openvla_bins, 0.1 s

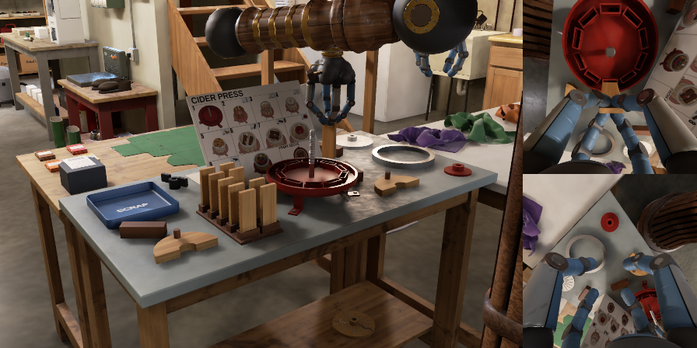R 528 -314 1609, 1 94 35, -78 23 -59, 70, tips 0 -45 179, 44 0 179, 0 44 179, -44 0 179. L 197 -156 1539, 1 94 34, -99 5 -12, 12, tips 0 17 176, 14 4 175, -3 -15 175, -16 -3 175. Camera 605, -1 -94 -35

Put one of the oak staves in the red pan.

128 128 128 128 128 128 91 128 128 128 128 128 128 128 128 128 128 128 128 128 129 128 128 128 129 0 128 128 128 128 128 128 128 128 128 128 128 128
